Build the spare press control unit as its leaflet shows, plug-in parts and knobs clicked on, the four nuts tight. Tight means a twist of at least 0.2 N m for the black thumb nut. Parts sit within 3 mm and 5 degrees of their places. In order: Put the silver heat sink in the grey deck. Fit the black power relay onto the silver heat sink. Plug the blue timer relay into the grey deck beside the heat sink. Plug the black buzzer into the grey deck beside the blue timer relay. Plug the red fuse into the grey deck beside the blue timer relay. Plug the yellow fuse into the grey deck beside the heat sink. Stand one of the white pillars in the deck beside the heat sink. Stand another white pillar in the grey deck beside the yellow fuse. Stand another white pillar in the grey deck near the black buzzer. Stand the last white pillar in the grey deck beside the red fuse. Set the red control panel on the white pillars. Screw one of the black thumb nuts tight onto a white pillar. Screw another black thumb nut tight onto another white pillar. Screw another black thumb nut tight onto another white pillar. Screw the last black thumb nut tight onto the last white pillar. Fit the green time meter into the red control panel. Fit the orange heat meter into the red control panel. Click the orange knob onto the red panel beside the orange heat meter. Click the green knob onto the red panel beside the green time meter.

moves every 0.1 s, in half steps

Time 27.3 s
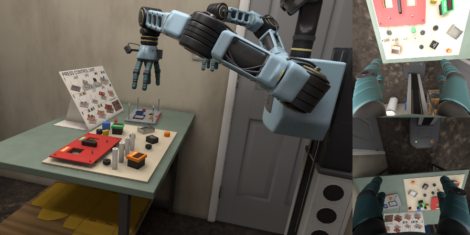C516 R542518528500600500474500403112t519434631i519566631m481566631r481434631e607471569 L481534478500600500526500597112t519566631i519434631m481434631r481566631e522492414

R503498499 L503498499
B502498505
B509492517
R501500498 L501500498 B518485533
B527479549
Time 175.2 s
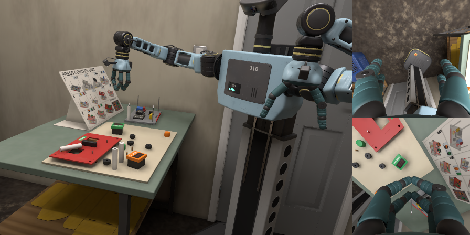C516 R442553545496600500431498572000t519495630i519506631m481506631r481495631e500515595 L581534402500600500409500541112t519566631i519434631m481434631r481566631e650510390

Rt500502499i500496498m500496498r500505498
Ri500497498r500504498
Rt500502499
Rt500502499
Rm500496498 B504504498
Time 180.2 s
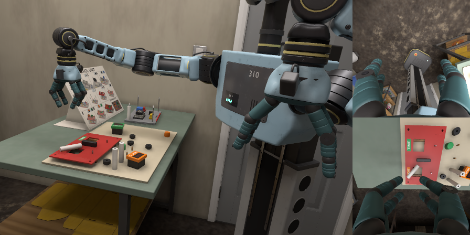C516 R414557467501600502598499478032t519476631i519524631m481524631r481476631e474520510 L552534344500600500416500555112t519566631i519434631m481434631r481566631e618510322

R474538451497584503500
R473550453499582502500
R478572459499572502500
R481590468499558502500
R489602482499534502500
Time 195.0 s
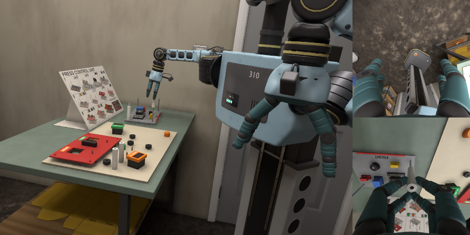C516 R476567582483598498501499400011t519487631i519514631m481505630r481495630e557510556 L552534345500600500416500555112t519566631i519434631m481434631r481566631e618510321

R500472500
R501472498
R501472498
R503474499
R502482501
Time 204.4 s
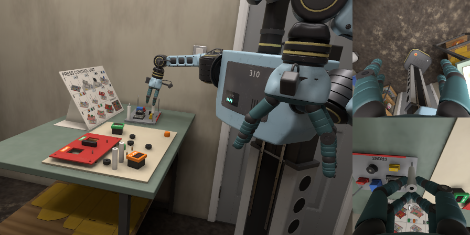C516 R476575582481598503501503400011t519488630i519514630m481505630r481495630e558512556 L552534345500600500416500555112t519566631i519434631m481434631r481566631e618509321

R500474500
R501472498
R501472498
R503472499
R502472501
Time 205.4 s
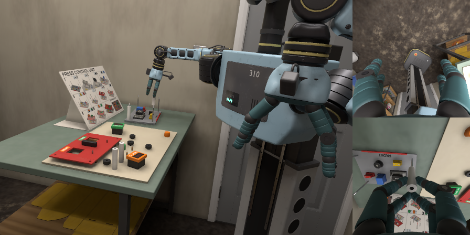C516 R476564582481598503501503400011t519488630i519514630m481505630r481495630e558509555 L552534345500600500416500555112t519566631i519434631m481434631r481566631e618510321

R500474500
hold
R503490499
Re502510501
hold
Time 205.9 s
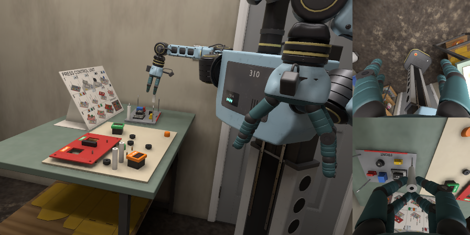C516 R476560582481598503501503400011t519488630i519514630m481505630r481495630e558508555 L552534345500600500416500555112t519566631i519434631m481434631r481566631e618510321

hold
R500500500
hold
R500506500498502499500
R501516503497502497500
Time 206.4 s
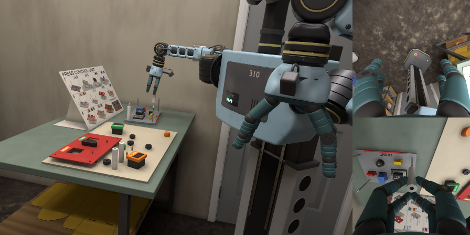C516 R476560582481598502501503400011t519488630i519514630m481505630r481495630e558509556 L552534345500600500416500555112t519566631i519434631m481434631r481566631e618510321

R501524503495502496500
R499526502
R500524500
R500520500
R503516499
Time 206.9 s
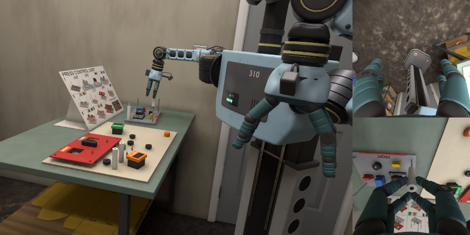C516 R476566582483599500500500400011t519488630i519514630m481505630r481495630e557510556 L552534345500600500416500555112t519566631i519434631m481434631r481566631e618510321

R503514499
R503514499
R500516500
R500512500
hold
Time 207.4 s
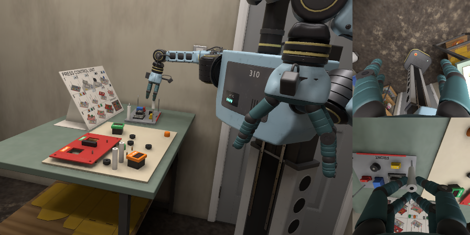C516 R476569582483599500500500400011t519488630i519514630m481505630r481495630e557510556 L552534345500600500416500555112t519566631i519434631m481434631r481566631e618510321

hold
R503500499
hold
hold
R500520500
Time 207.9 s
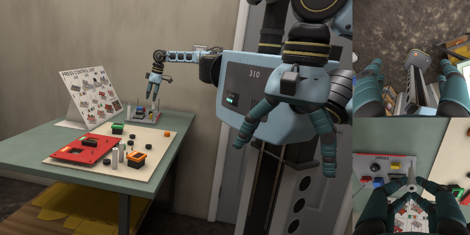C516 R476569582483599500500500400011t519488630i519514630m481505630r481495630e557511556 L552534345500600500416500555112t519566631i519434631m481434631r481566631e618510321

R500540500
R501558498
R501564498e495518503
R503566499e495520503
R502564501e495524503
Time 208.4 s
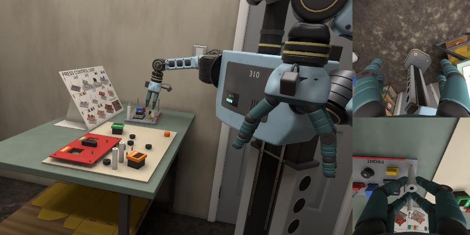C516 R476582582483599500500500400011t519488630i519515630m481505630r481495630e556513557 L552534345500600500416500555112t519566631i519434631m481434631r481566631e618510321

R502552501
R501538498
R501520498
hold
hold
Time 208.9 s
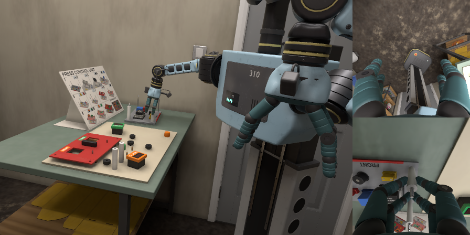C516 R476588582483599500500500400011t519488630i519515630m481505630r481495630e555516557 L552534345500600500416500555112t519566631i519434631m481434631r481566631e618510321

hold
R502502501
hold
Rt500507498i500489496m500490495r500510495
Rt500499500i500500501m500501500r500501500
Rt500498500i500502500m500502500r500498500
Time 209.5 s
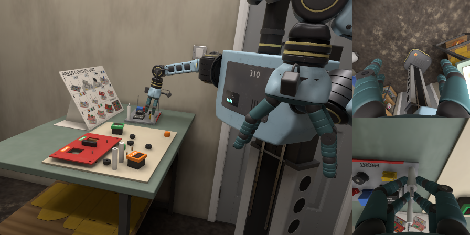C516 R476588582483599500500500400013t519486631i519516631m481507630r481494630e555516557 L552534344500600500416500555112t519566631i519434631m481434631r481566631e618510321

Rt500496500i500504500m500504500r500496500
Rt500490500i500510500m500514500r500485500
Rt500488500i500512500m500515500r500484500
Rt500494500i500506500
Ri500501500m500507500r500493500
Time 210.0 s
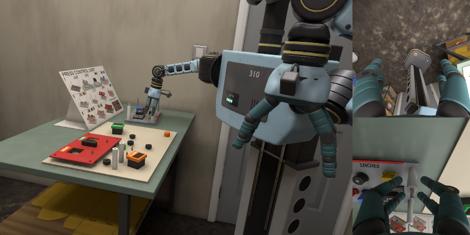C516 R476589582483599500500500400035t519475631i519526631m481522631r481478631e555516557 L552534345500600500416500555112t519566631i519434631m481434631r481566631e618510321

Ri500498500
hold
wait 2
R501476498t500499500i500501500m500501500r500498500
R501452498
R499420496500498500500
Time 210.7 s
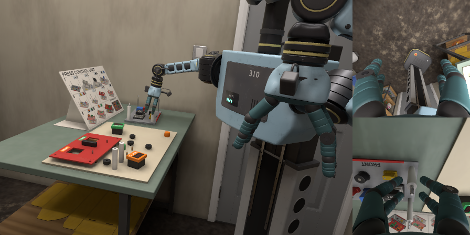C516 R476585582483599500500500400033t519476631i519525631m481524631r481475631e555515557 L552534345500600500416500555112t519566631i519434631m481434631r481566631e618510321

R496404486500490500500e512478496
R484414453502468501500e505484497
R471438417501444503500e496494501
R463464389503426503500e489500503
R462478378503418503500e482502504
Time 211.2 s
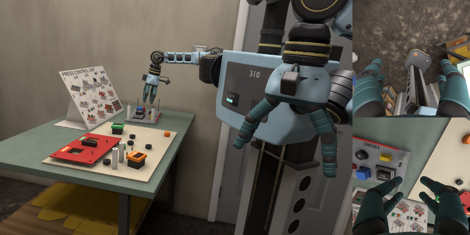C516 R472570571482598497525502403034t519475631i519525631m481525631r481475631e556511556 L552534345500600500416500555112t519566631i519434631m481434631r481566631e618510321

R466488373503416503500e477504505
R471490372503416503500e468506506
R474492369503416503500e464506507
R476492368505416504500e458504507
R481496365506416502500e451502507
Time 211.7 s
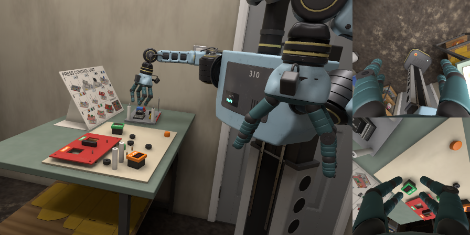C516 R466568547484598491572506431034t519475631i519525631m481525631r481475631e550512558 L552534345500600500416500555112t519566631i519434631m481434631r481566631e618510321

R486498365506418502500e441504506
R490498364506418500500e431508505
R492498365506418500500
R496502366506418500500
R498504365506420500500
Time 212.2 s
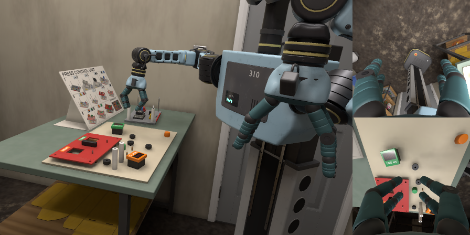C516 R463567518490599489598508485034t519475631i519525631m481525631r481475631e535513558 L552534344500600500416500555112t519566631i519434631m481434631r481566631e618510321

R503506364508422501500
R507508363508424501500
R511510365508424501500
R513512365509424499500
R517514367509426499500
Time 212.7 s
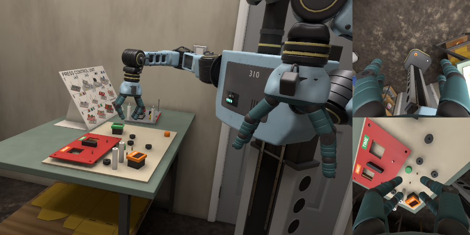C516 R464570486496600493588507546034t519475631i519525631m481525631r481475631e511515552 L552534344500600500416500555112t519566631i519434631m481434631r481566631e618510321

R518518369509428499500
R521524374509432499500
R522530383509438499500e399526410
R520534408506452500500e425522420
R515534435504466499500e450514441
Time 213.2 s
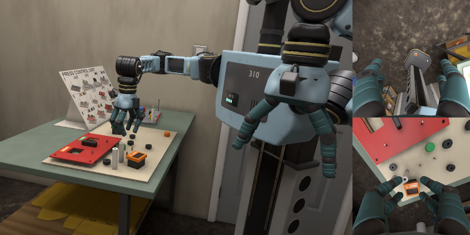C516 R468575461500600500557500582034t519475631i519525631m481525631r481475631e488521535 L552534344500600500416500555112t519566631i519434631m481434631r481566631e618510321

R509524467
hold
R503502499497498501500
hold
hold
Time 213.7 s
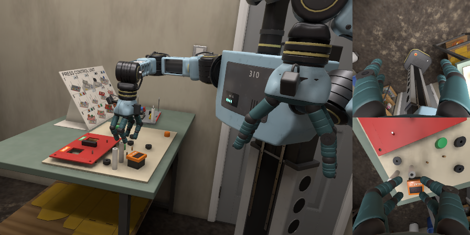C516 R469578456500600500550500587034t519475631i519525631m481525631r481475631e485522531 L552534344500600500416500555112t519566631i519434631m481434631r481566631e618510321

R501500503500500500500
hold
hold
R503500505
hold
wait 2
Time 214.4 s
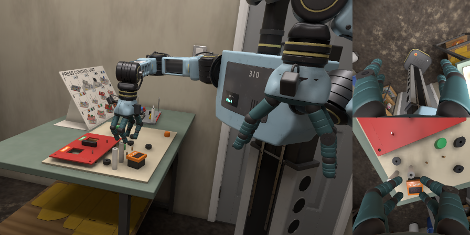C516 R469578457500600500550500587034t519475631i519525631m481525631r481475631e485522532 L552534344500600500416500555112t519566631i519434631m481434631r481566631e618510321

hold
R499518502
R499536502
R501548503
R502544501
R502530501
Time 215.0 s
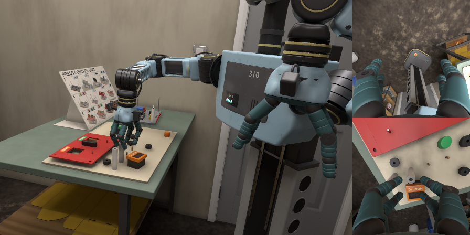C516 R469585457500600500550500587034t519475631i519525631m481525631r481475631e485524531 L552534344500600500416500555112t519566631i519434631m481434631r481566631e618510321

hold
hold
hold
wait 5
Rt500511500i500488500m500489500r500511500
hold
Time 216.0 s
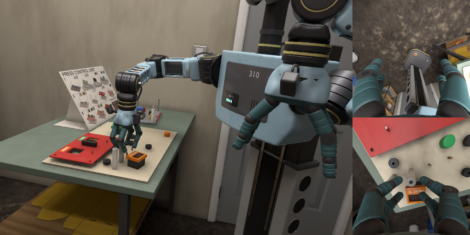C516 R469587457500600500550500587030t519477631i519523631m481523631r481476631e485524531 L552534344500600500416500555112t519566631i519434631m481434631r481566631e618510321

Rt500510500i500489500m500489500r500511500
Rt500503499i500494498m500495499r500506499
R503498499t500511495i500482492m500483493r500517493
Rt500520490i500470483m500472484r500528484
R500492500t500521489i500468481m500473483r500527483
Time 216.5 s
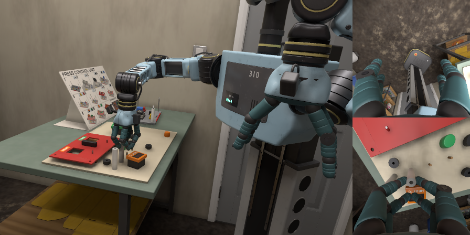C516 R469587457500600500550500587011t519487630i519514630m481505627r481494627e485524531 L552534344500600500416500555112t519566631i519434631m481434631r481566631e618510321

R500480500t500521489m500478486r500522486
R501462503t500520490i500469482m500480487r500520487
R502446501t500519491r500520488
R502430501m500480488
R502416501
